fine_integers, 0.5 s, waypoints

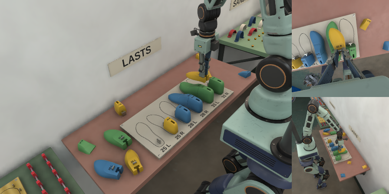R 366 -124 137, 0 -1 -100, 4 -100 1, 15. Base. Camera -107 616 724, 60 -48 -64, -68 -73 -10
36634,-12372,13747,31340,598,-26,1516,0,0,0

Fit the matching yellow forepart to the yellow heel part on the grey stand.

36927,7496,13707,31411,48,46,0,-14,-24,0
